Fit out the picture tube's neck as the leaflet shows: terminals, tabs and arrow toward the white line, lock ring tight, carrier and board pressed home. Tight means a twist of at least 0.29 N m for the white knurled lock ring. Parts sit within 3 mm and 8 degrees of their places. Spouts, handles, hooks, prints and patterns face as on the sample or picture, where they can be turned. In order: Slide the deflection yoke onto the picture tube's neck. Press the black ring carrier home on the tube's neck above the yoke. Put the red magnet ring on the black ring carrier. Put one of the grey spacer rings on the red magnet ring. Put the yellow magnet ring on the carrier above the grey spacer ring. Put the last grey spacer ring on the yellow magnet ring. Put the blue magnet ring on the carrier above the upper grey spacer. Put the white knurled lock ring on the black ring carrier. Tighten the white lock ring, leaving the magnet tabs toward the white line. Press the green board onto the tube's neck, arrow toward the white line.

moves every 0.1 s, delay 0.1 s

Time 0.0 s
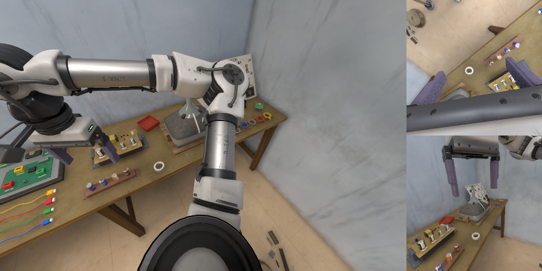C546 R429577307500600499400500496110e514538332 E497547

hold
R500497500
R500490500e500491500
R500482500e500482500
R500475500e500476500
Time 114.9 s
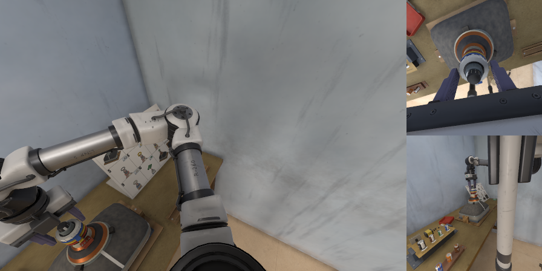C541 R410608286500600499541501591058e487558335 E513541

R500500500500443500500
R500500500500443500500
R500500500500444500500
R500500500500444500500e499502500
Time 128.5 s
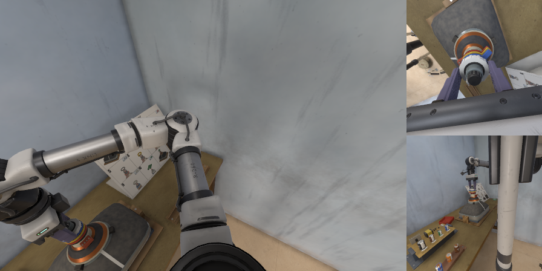C541 R410609286499600499426500567050e486561335 E513541

R500500500
hold
hold
R500500500500493500500
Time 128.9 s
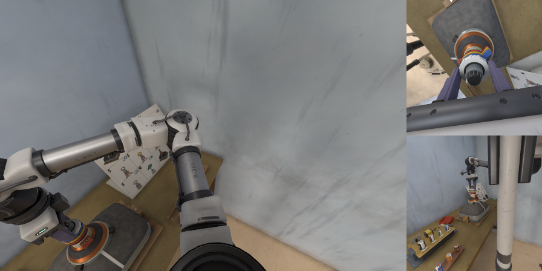C541 R410608286500600499427501568050e486560335 E513541

R500500500500485500500
R500500500500480500500
R500500500500480500500
R500500500500480500500
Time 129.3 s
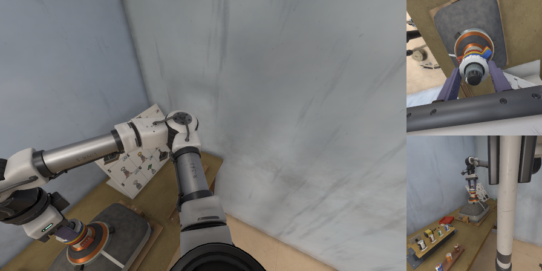C541 R410608286500600499413501549050e486562335 E513541

R500500500500480500500
R500500500500480500500
R500500500500480500500
R500500500500480500500
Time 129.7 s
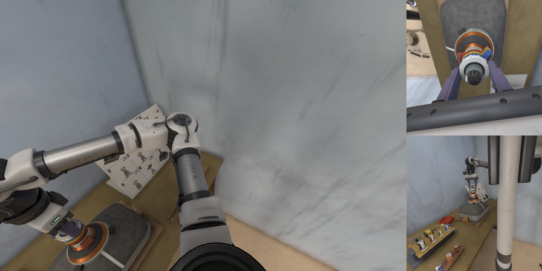C541 R410608286500600499403500523050e486563335 E513541

R500500501500480500500
R500500501500480499500
R500501500501480499500e498496499
R500501500501480500500e502487499
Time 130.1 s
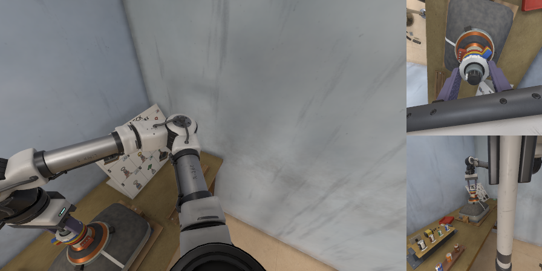C541 R410608286501600499400501495050e485564335 E513541

R500500501500480500500
R499500501500480500500
R499500501500480500500
R499500501501480500500
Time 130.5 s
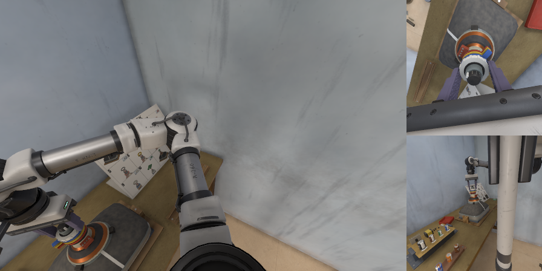C541 R410609286501600499405501468050e485562335 E513541

R499500501500480500500
R499500501500480500500
R499500501500480501500
R499500501501481501500
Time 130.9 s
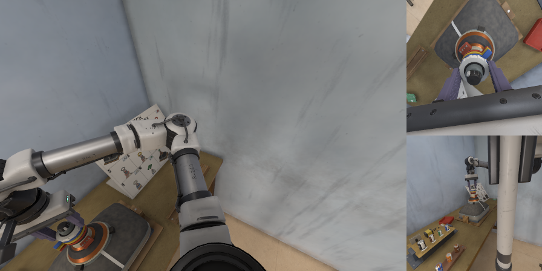C541 R411609286501600499418501443050e485564335 E513541

R499500501501481500500
R499500501501480500500e499496499
R499500501500480500500e502489499
R499500500500480501500
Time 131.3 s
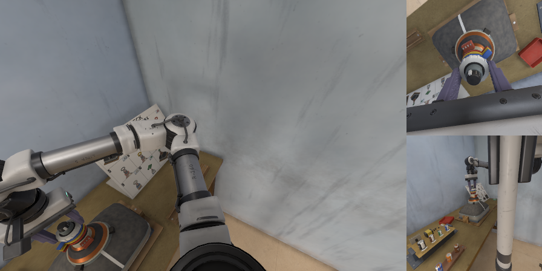C541 R411608286502600500437501423050e485562335 E513541

R499500500500480501500
R499500500501480500500
R498500500500480500500
R498500500500480500500
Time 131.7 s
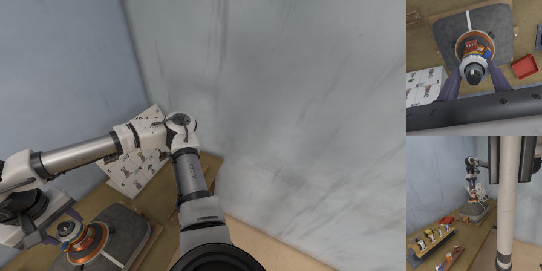C541 R411609286502600500460501408050e485563335 E513541

R498500500500480501500
R498500500500480501500
R498500500500480501500
R498500500500480501500
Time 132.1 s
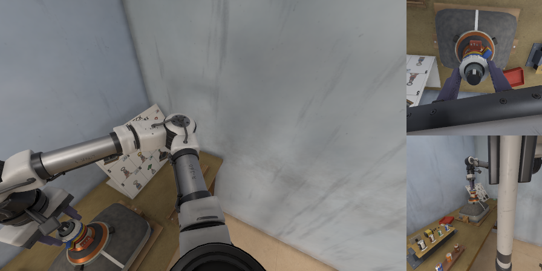C541 R411609286502600500487500401050e484564335 E513541

R498500500500480501500
R498500500500480501500
R498500500500480501500
R498500500501480501500
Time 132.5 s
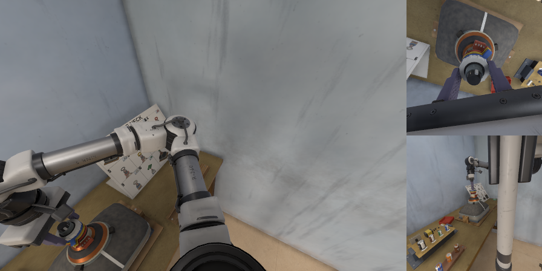C541 R411609286501600500515500401050e484566335 E513541

R498500500501480500500
R498500500500480500500
R498500500500482501500
R498500499500488501500
